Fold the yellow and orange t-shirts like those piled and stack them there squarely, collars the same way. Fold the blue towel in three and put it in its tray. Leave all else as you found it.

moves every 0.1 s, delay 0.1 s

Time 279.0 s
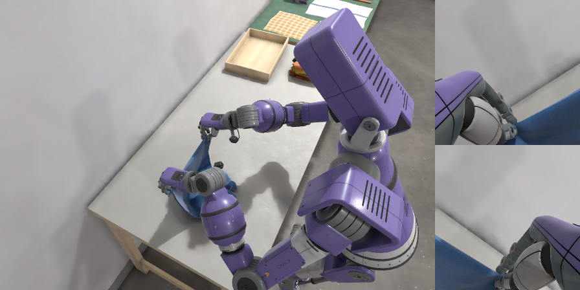C552 R491718437473596513414471542000t516537625i522552626m505550626r488547622e580714458 L464718382474596513586530458000t517455622i521441627m503447624r488451622e525720308

R501470506503500505500 L500470505502500505500
R499470506502500505500 L500470505502500505500
R499471506502500505500 L499471505502500505500m502512494
R498471506503500505500e493488507 L498471506503500505500
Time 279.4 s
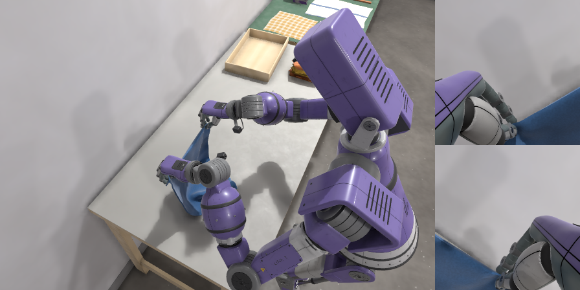C552 R490705439466593516417462541000t516537625i522552626m505550626r488547622e578711460 L463705384466593516583538459000t517455622i522441627m503446624r488451622e520717312

R498471507503501505500e493487507 L498471507503500505500
R498471507502501505500e493488505 L497471507502500505500i497531485
R497471507502500505500 L497471507502500505500
R496471507503499505500 L496471507502500505500
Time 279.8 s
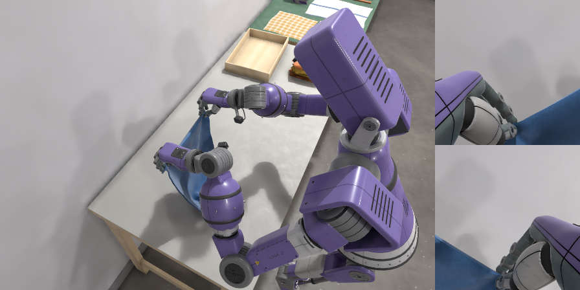C552 R489692442459589520420455540000t516537625i522552626m505550626r488547622e574705463 L462692387459589520580545461000t517455622i522441627m503447624r488451622e515713317

R496471507503500505500 L496472507502500505500t504464477
R497470508503500505500 L497471508503500505500
R497471508502500505500 L497471508503500505500
R496473508502500506500 L496472508502500506500r500501500
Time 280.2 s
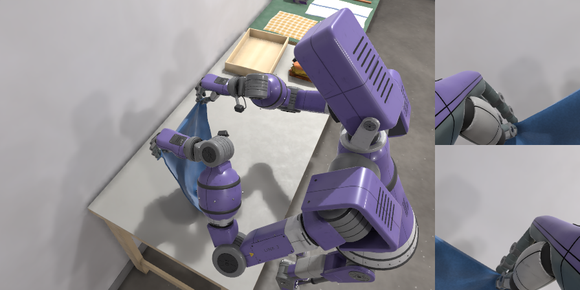C552 R487679446453585523424448538000t516537625i522552626m505550626r488547622e571700464 L460679391453585523577552463000t517455622i523441627m503447624r488451622e511708322

R495473508503500506500 L495472508502500506500
R495473509503500505500e495485506 L494472508503500505500
R494472509503500505500 L494472509503500505500
R493473510503500506500 L493473510503500506500
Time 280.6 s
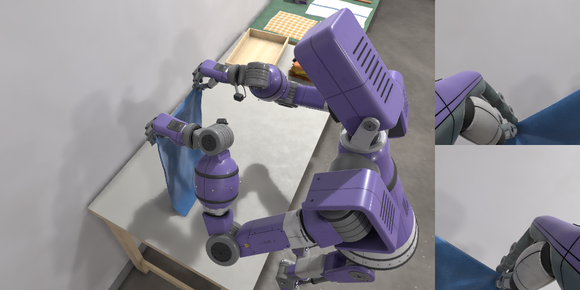C552 R485667449446580527428440535000t516537625i522552626m505550626r488547622e569694466 L458667395447580526572560465000t517455622i523441627m503447624r488452622e506702328

R492473510502500506500 L492474509503500506500e492485508
R491473510502500506500 L491473510503500506500
R491474510503500505500 L491473510502500506500
R490473511503500505500 L490474511502500505500
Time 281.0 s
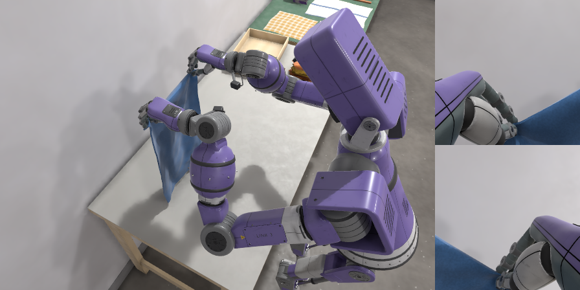C552 R480654455440574530434433533000t516537625i522553626m505550626r488547622e566689467 L453653400439574529566567467000t517455622i523441627m503447624r488452622e503696332

R490474512503500506500 L490474511503500505500
R490476511503500506500 L490476510503500505500
R491479510502500505500 L491479509502500505500
R493484507501500504500 L493484507502500504500
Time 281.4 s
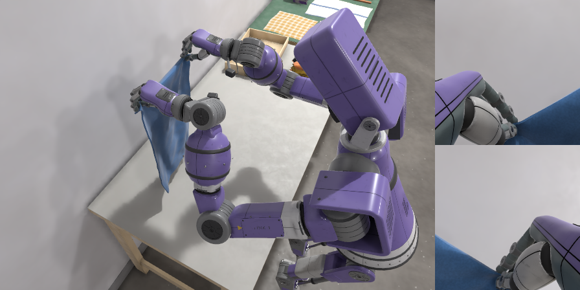C552 R476643459435568532439427531000t516537625i522553626m505550626r488547622e564684467 L449644404435569532562573470000t517454622i523441627m503447624r488452622e501690337

R496489505501500503500 L495489505502500503500
R498495503
R500498501
L500500500
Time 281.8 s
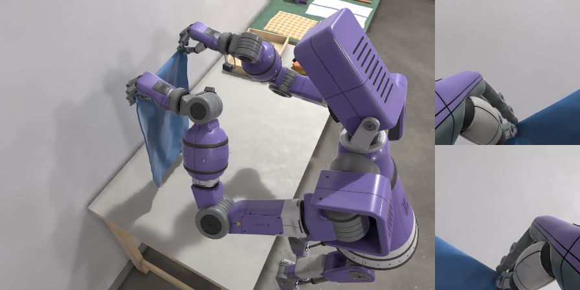C552 R475641460433567533440426530000t516537625i522553626m505550626r488547622e564683467 L448642405433567533560574471000t517454622i523441627m503447624r488452622e501688339

hold
hold
hold
hold
